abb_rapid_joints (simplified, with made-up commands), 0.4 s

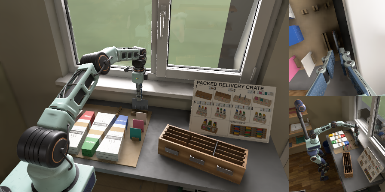R joints 3 67 -20 44 20 71 72, 709 -123 131, 2 0 -100, 100 0 2, 15. Torso joints 382. Base. Camera -342 -384 846, 82 18 -55, 21 -98 -1
MoveAbsJ [3.3,66.8,-19.8,43.5,19.7,70.7,72.2], v10, fine, tool0;
g_MoveTo 15.0;
Set_torso [382.3];
Set_base [0.0,0.0,0.0];

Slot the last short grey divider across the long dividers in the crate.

MoveAbsJ [3.4,68.1,-19.7,43.1,19.8,69.7,72.2], v40, fine, tool0;
g_MoveTo 0.1;
Set_base [-0.2,-0.2,0.0];
